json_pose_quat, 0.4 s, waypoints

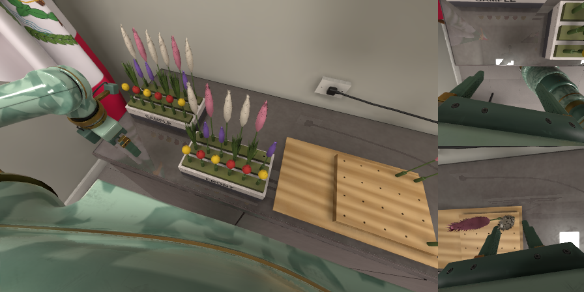R 514 -592 219, 34 6 -94, 15 -99 -1, 47. L 277 373 203, 6 -1 -100, -24 -97 0, 110. Base. Camera 115 20 637, 48 16 -86, 31 -95 0
{"right": {"position": [0.514, -0.592, 0.219], "rotation": [0.017, -0.982, -0.072, -0.175], "gripper": 0.047}, "left": {"position": [0.277, 0.373, 0.203], "rotation": [0.003, 0.992, -0.122, 0.033], "gripper": 0.110}, "base": [0.000, 0.000, 0.000]}

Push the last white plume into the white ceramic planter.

{"right": {"position": [0.533, -0.588, 0.215], "rotation": [0.012, -0.981, -0.074, -0.177]}, "left": {"position": [0.276, 0.373, 0.203]}}
